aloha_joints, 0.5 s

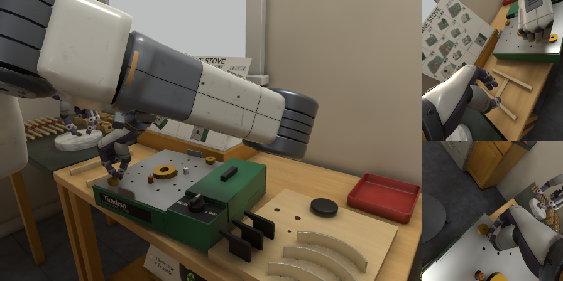R joints 60 39 -80 117 80 -58 -26, 384 -15 862, 0 0 -100, -13 99 0, 0, tips 19 42 121, 17 50 121, 6 45 63, -10 43 56, -22 41 51. L joints 93 66 -105 122 78 -42 10, 474 187 930, 0 0 -100, -64 77 0, 24, tips 15 -27 124, 24 -67 126, 6 -67 125, -10 -41 66, -21 -39 59. Torso joints 690. Base. Camera -119 -509 1186, 85 40 -34, 41 -91 -3
[1.620, 1.146, -1.841, 2.125, 1.368, -0.730, 0.167, 0.25, 0.015, -0.027, 0.124, 0.024, -0.067, 0.126, 0.006, -0.067, 0.125, -0.010, -0.041, 0.066, -0.021, -0.039, 0.059, 1.043, 0.674, -1.388, 2.036, 1.403, -1.020, -0.460, 0.00, 0.019, 0.042, 0.121, 0.017, 0.050, 0.121, 0.006, 0.045, 0.063, -0.010, 0.043, 0.056, -0.022, 0.041, 0.051, 0.690, 0.000, 0.000, 0.000]

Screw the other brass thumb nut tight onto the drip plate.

[1.620, 1.146, -1.841, 2.125, 1.367, -0.730, 0.168, 0.25, 0.015, -0.027, 0.124, 0.024, -0.067, 0.125, 0.006, -0.067, 0.125, -0.010, -0.041, 0.066, -0.021, -0.040, 0.059, 1.006, 0.704, -1.379, 2.117, 1.208, -0.990, -0.165, 0.00, 0.015, 0.041, 0.124, 0.016, 0.056, 0.125, 0.006, 0.044, 0.074, -0.010, 0.041, 0.066, -0.021, 0.039, 0.060, 0.690, 0.000, 0.000, 0.000]
